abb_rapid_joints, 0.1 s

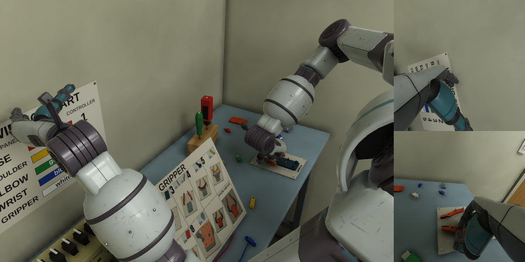R joints 89 57 -128 114 53 -94 -160, 445 -447 18, 26 -21 -94, -53 -85 4, 1, tips 24 42 134, 27 70 136, 9 56 79. L joints 36 10 10 114 33 -67 98, 781 247 496, 64 -77 9, -72 -55 43, 119, tips 21 14 152, 30 -130 154, 6 -130 154. Torso joints 562. Base. Camera 83 677 868, 45 -72 -52, -85 -53 0
T_ROB_R: MoveAbsJ [88.5,56.8,-128.3,114.4,53.2,-94.5,-159.6], vmax, fine, tool0;
T_ROB_R: g_MoveTo 0.9;
T_ROB_R: Set_thumb [24.3,41.6,133.5];
T_ROB_R: Set_index [27.3,70.1,136.0];
T_ROB_R: Set_middle [8.8,55.7,78.8];
T_ROB_L: MoveAbsJ [36.3,10.0,9.9,114.1,33.2,-67.2,98.0], vmax, fine, tool0;
T_ROB_L: g_MoveTo 119.0;
T_ROB_L: Set_thumb [21.4,13.5,151.9];
T_ROB_L: Set_index [29.9,-129.6,153.6];
T_ROB_L: Set_middle [5.8,-130.1,154.5];
Set_torso [561.9];
Set_base [0.0,0.0,0.0];

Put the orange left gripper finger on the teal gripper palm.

T_ROB_R: MoveAbsJ [88.2,56.5,-128.5,114.2,52.8,-94.6,-159.4], vmax, fine, tool0;
T_ROB_R: g_MoveTo 0.0;
T_ROB_R: Set_thumb [25.5,47.6,131.2];
T_ROB_R: Set_index [28.3,64.4,133.1];
T_ROB_R: Set_middle [8.8,55.7,78.7];
T_ROB_L: Set_thumb [21.3,13.5,151.9];
Set_base [-0.1,-0.1,0.0];
